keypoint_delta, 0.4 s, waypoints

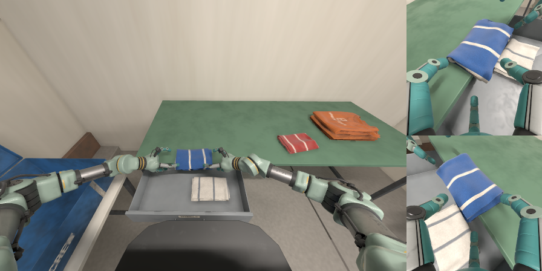R 55 611 458, -65 57 50, 73 29 61, 106, tips 0 -61 147, 53 31 147, -53 30 147. L -183 611 461, 65 57 50, 73 -30 -61, 106, tips 0 61 147, 53 -30 147, -53 -30 147. Base. Head 0 42. Camera 1463, 0 67 74, 100 0 0

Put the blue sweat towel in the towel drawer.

R502546496492492482481480512t500500500i500500500m500500500 L500546495507492484517479513t500500500i500500500m500500500 B500500500
